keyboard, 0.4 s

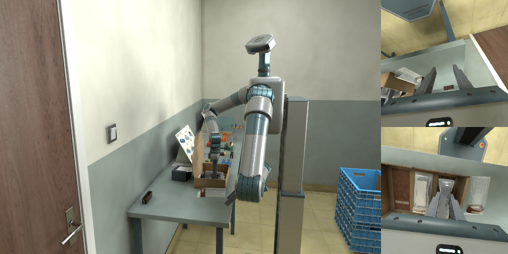R 155 701 1679, 0 100 0, -22 0 -98, 28. L 197 692 1323, -60 77 20, -33 -2 -94, 54. Base. Camera 775, 0 21 98, 100 1 0

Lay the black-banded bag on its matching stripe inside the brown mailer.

R> a1 f35 w1 x9 L> a79 r28 w68 k2 e17 l1
